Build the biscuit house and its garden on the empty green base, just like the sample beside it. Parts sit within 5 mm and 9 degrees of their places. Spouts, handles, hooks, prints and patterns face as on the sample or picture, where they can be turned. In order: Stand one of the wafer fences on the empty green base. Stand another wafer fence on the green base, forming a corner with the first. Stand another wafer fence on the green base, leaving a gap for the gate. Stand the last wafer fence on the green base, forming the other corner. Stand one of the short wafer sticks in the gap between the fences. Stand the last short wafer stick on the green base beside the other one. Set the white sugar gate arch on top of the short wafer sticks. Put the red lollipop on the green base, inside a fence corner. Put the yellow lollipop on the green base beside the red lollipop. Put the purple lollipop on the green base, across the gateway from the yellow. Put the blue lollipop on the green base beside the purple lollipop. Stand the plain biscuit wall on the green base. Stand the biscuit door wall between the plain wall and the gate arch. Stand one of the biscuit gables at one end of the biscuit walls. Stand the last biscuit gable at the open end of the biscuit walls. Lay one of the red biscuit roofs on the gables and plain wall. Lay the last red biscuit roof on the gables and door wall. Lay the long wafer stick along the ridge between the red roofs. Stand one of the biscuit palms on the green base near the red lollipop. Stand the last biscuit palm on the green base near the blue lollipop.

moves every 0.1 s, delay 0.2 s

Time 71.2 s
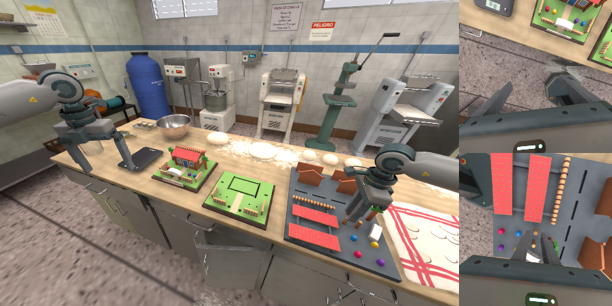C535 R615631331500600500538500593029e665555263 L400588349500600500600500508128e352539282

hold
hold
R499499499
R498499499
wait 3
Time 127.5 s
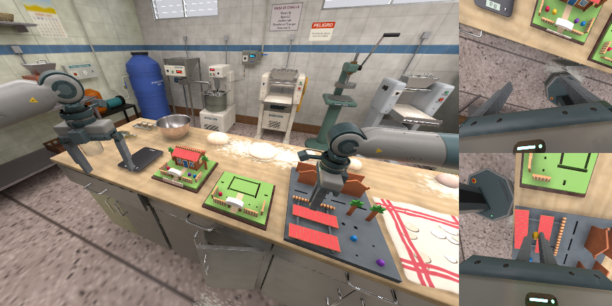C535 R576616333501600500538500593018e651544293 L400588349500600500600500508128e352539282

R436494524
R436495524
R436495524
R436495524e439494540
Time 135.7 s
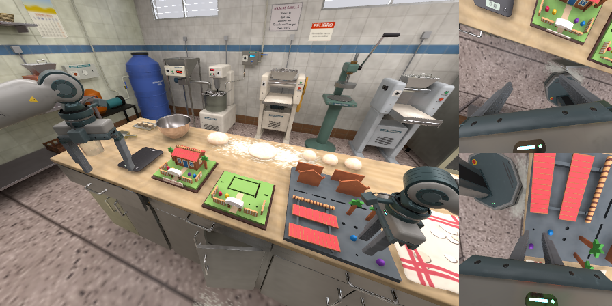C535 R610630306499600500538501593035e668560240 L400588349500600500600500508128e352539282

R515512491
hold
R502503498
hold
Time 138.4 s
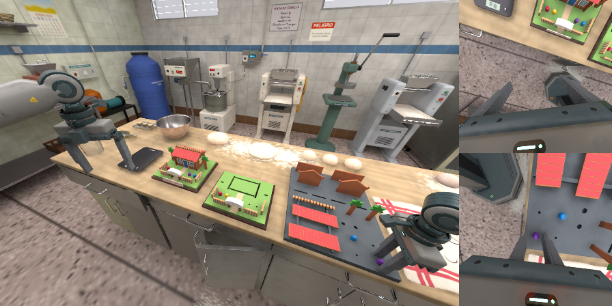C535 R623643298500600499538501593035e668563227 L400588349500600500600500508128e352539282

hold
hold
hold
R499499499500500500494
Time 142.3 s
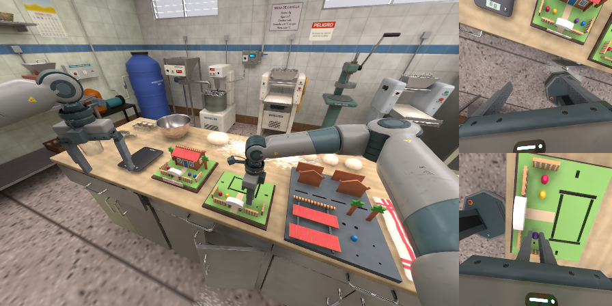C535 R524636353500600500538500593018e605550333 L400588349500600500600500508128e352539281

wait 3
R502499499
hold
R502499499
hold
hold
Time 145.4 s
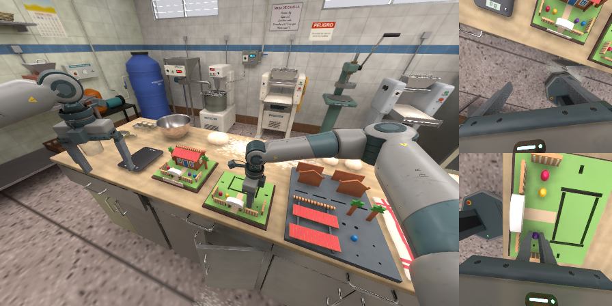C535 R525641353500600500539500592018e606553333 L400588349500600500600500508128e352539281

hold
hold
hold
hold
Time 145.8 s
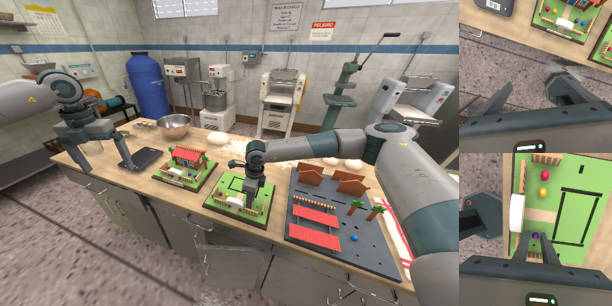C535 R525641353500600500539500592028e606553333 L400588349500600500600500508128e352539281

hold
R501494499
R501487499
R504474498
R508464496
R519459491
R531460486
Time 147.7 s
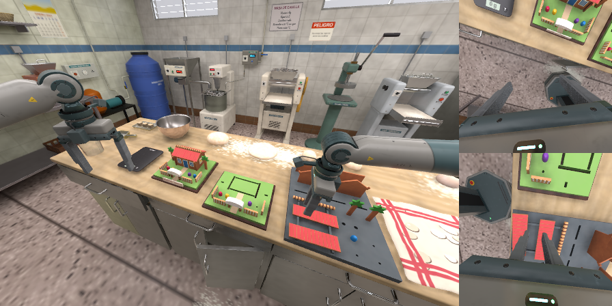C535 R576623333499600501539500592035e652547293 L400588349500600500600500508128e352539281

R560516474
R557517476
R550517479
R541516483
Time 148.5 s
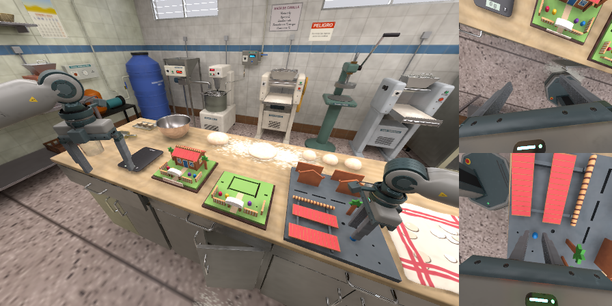C535 R612634318500600500538501593035e667557254 L400588349500600500600500508128e352539282

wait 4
R499499499
R498499499
hold
hold
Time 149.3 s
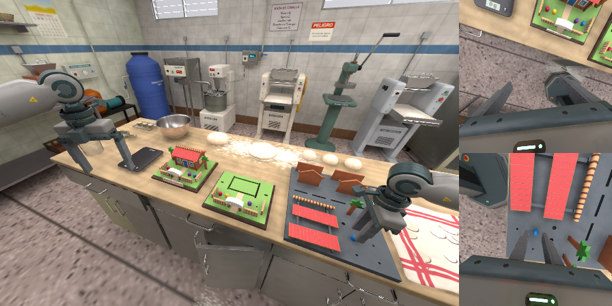C535 R615636317500600500538500593035e667558251 L400588349500600500600500508128e352539282

hold
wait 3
R500503499
R501508499
R501513499
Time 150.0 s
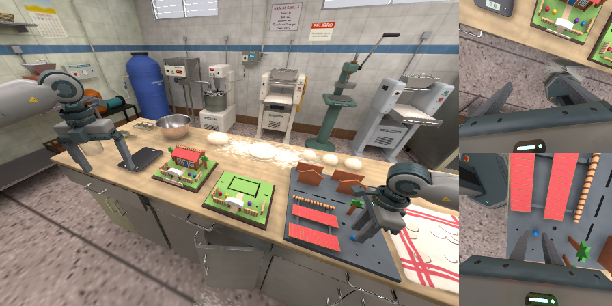C535 R614636317500600500538500593035e667558252 L400588349500600500600500508128e352539282

R500516499
R500514499
R499511499
R500506499
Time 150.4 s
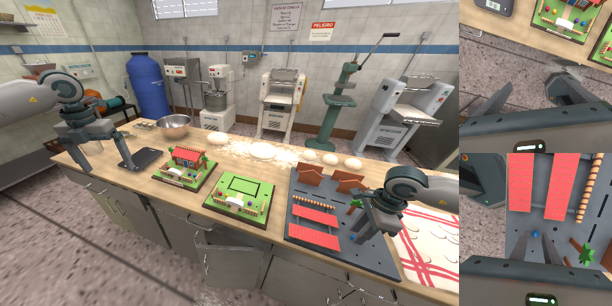C535 R615639317500600500538500593035e667558252 L400588349500600500600500508128e352539282

hold
hold
R499499499500500500479
hold
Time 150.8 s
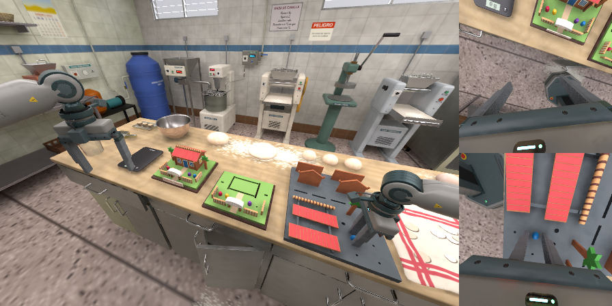C535 R615643317500600499538500593035e667558253 L400588349500600500600500508128e352539282

hold
R500499499
R500499499501500500494
hold
hold
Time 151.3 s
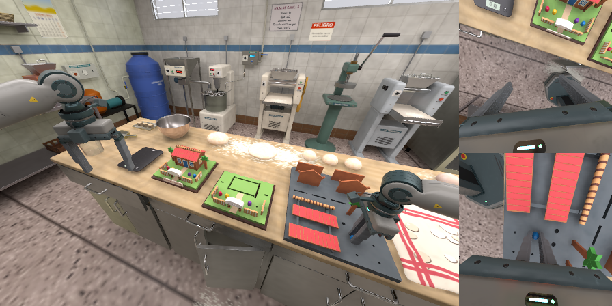C535 R614643317500600499538500593018e667558253 L400588349500600500600500508128e352539282

hold
R500494499
R500488499
R499478499
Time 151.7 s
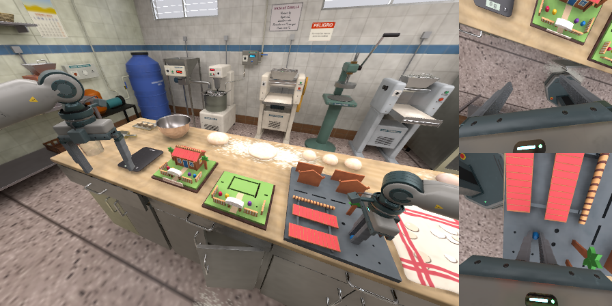C535 R614643317500600500538500593018e667558252 L400588349500600500600500508128e352539282

R498470499
R493459502
R487451504
R476452509499500500500
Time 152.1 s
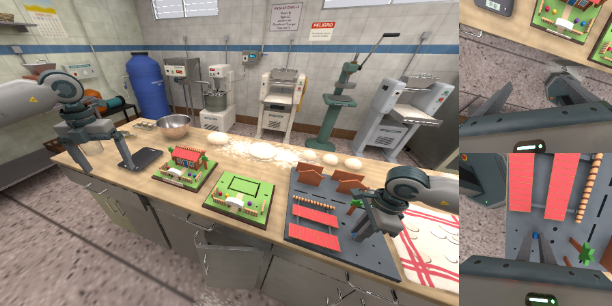C535 R614639317500600500538500593018e667558251 L400588349500600500600500508128e352539282

R466459512e491485541 Le501500501
R454472517
R446481521
R440488522
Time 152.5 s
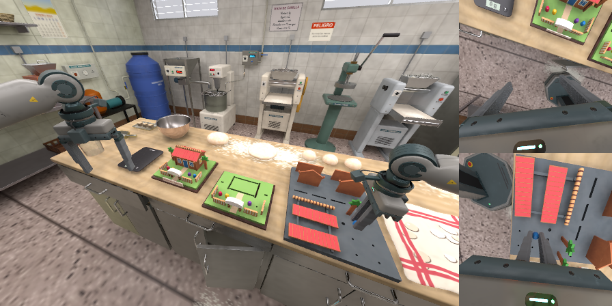C535 R608622320500600500538500593018e666555258 L400588349500600500600500508128e352539282

R437491523
R436492523e464480568
R436492524
R437493523
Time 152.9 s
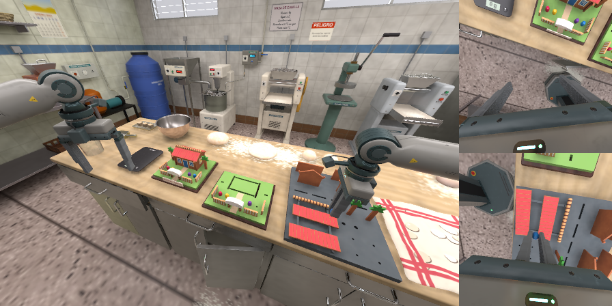C535 R591617326501600499538500593018e659548280 L400588349500600500600500508128e352539282

R437493524
R437493523
R437493523e448488552
R439494523e447488547
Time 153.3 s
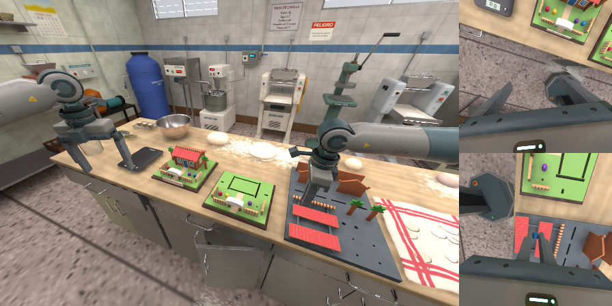C535 R567614336501600499538500593018e645542302 L400588349500600500600500508128e352539281

R443497522
R450507519
R458519515
R469534511
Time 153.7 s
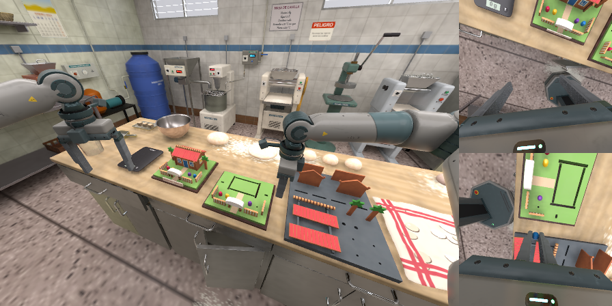C535 R547613344501600499538501593018e627538319 L400588349500600500600500508128e352539281

R478546508
R487548505
R493543502e488524509
R498532500e493517505
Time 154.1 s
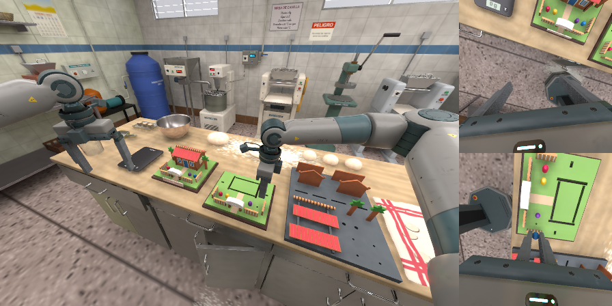C535 R534622349501600499538501593018e616543327 L400588349500600500600500508128e352539281

R500522499
hold
R501504499
hold
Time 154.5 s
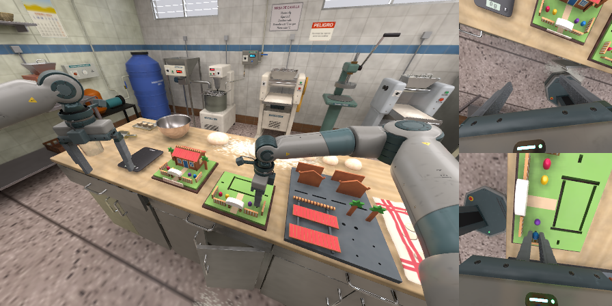C535 R532636350500600499538500593018e613550329 L400589349500600500600500508128e352539281

hold
hold
hold
R501499499
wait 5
R501500499500501500500
R502502499
R502504499
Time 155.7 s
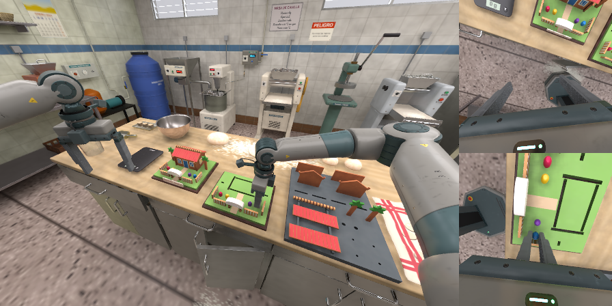C535 R533637350500600500538500593018e613551330 L400589349500600500600500508128e352539281

R501506499
R501506499
R500506499
R501505499
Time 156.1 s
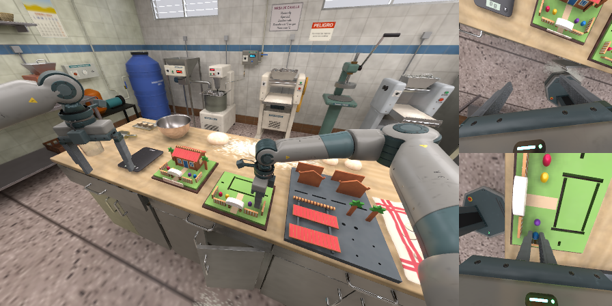C535 R533638350500600499539500592018e613552330 L400589349500600500600500508128e352539281

R501505499
R501505499501500500500
R501505499
R501504499
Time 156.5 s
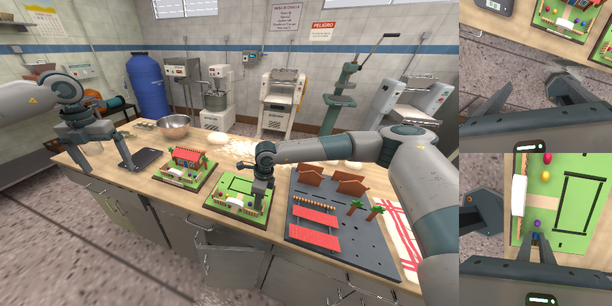C535 R533640350500600499539500592018e613553330 L400589349500600500600500508128e352539281

hold
hold
hold
R501500499500500500510
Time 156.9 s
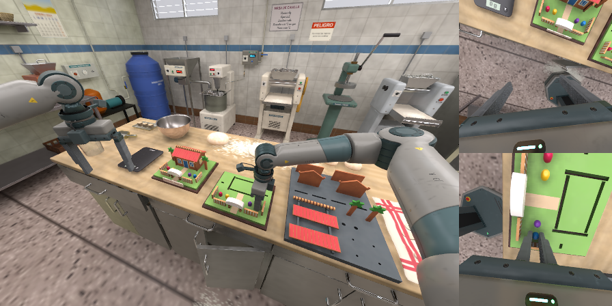C535 R533642350500600500539500592018e613554330 L400589349500600500600500508128e352539281

hold
hold
R500499499
hold
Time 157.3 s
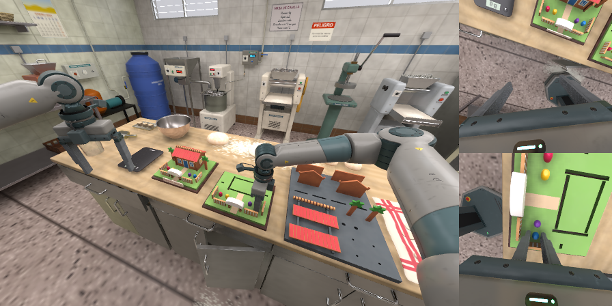C535 R533642350500600500539500592028e613555330 L400589349500600500600500508128e352539281

hold
R501493499
R501485499
R502472500
R503461501
R509452506e506473494
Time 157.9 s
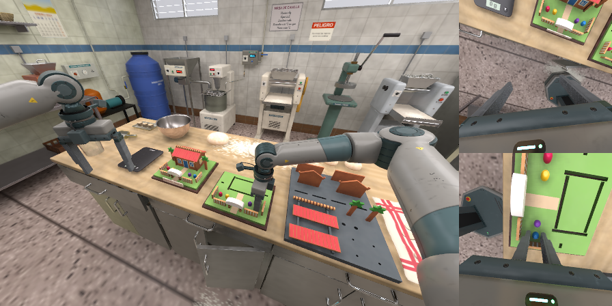C535 R533641350500600500539500592028e613554330 L400589349500600500600500508128e352539281

R517448512e512472490
R529451521e517474486
R538458528
R546470535
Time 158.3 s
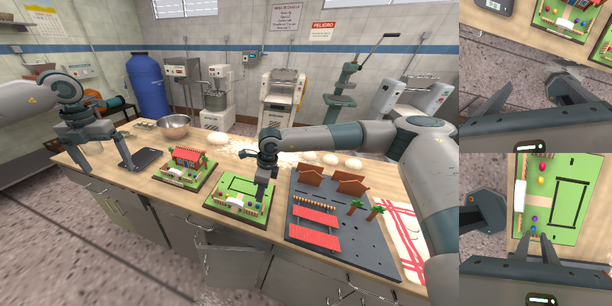C535 R534628351500600500539500592028e616545327 L400588349500600500600500508128e352539281

R550481538500500500496
R553490540
R554496540
R554499541
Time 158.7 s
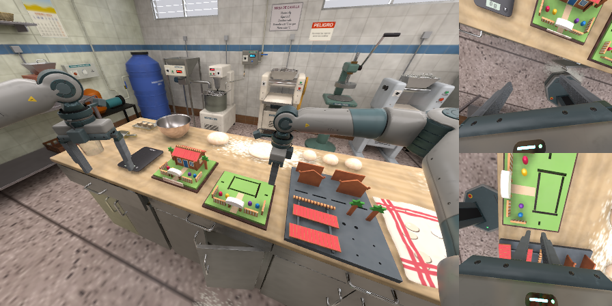C535 R547614361500600500539500592028e624540322 L400588349500600500600500508128e352539281

R554501541e508505495
R554501541e504504498
R554501541e501504500
R554502541e498505502
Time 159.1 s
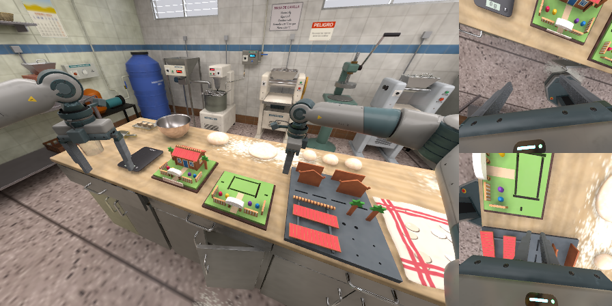C535 R567613377500600499539501592024e629542318 L400588349500600500600500508128e352539281

R554502541
R553502541
R553502540
R552503540
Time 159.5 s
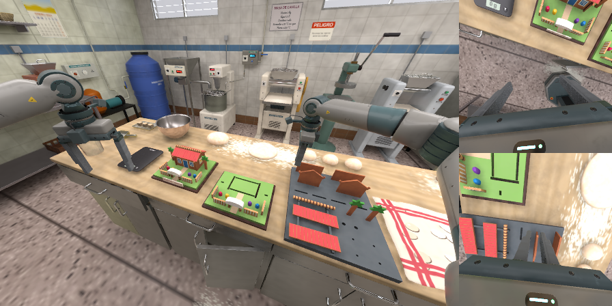C535 R585614391499600499539501592024e629544318 L400588349500600500600500508128e352539281

R549504538501499499500
R543506533
R535507527
R524508519501500499500
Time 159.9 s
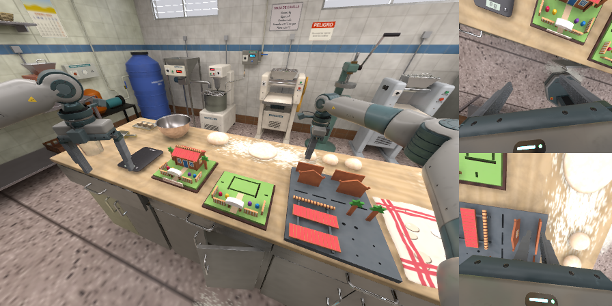C535 R603615405499600499538501592024e624546322 L400588349500600500600500508128e352539281

R514508511
R506505505
hold
hold
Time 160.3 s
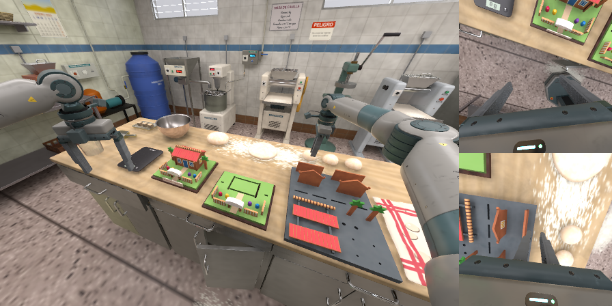C535 R613618412499600499538501593024e617549327 L400588349500600500600500508128e352539281

hold
R500499499
hold
hold
hold
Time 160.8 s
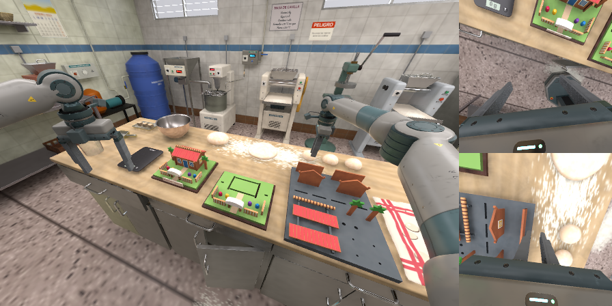C535 R614619413500600500538500593024e616549327 L400588349500600500600500508128e352539281

hold
hold
hold
hold
R499499498
hold
R499499498
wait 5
R499493497
R499486495
R497475490
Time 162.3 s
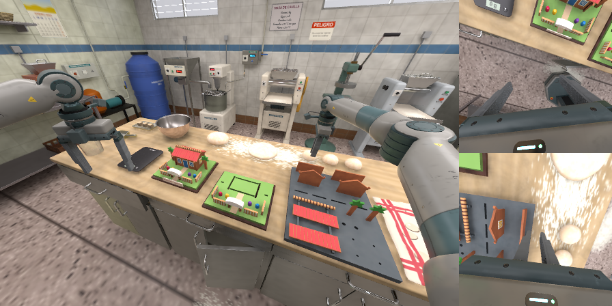C535 R614619413500600500538500593024e616549327 L400588349500600500600500508128e352539281

R495468484
R493471480
R493482478
R494502480
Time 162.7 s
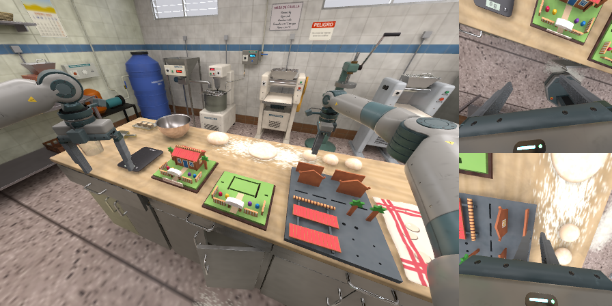C535 R613612411500600500538500593024e619546325 L400588349500600500600500508128e352539281

R495520483
R496538488
R497549492e503521501
R498549495
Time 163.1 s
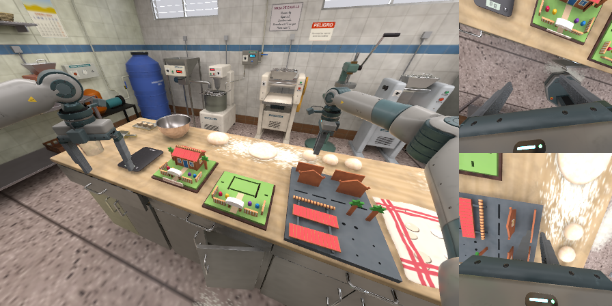C535 R611611405500600500538500593024e626545320 L400588349500600500600500508128e352539281

R499543497
R500531498
R500521498
R500511499
